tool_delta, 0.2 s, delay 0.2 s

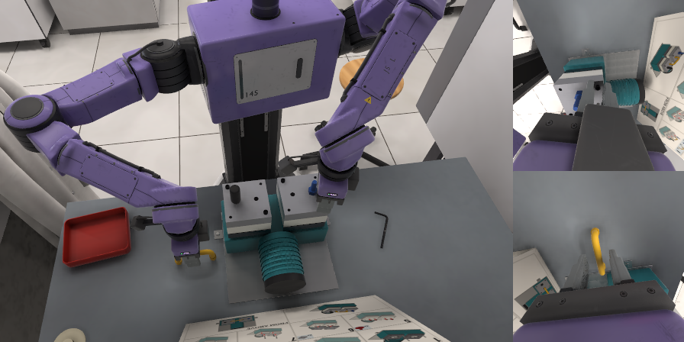R -148 747 313, 0 100 0, -13 0 99, 39. L 137 637 375, 0 100 0, -16 0 -99, 19. Base. Camera 807, -1 81 58, 100 1 0

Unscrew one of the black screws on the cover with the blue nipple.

R500500500 L500500500500500588500 B500500500
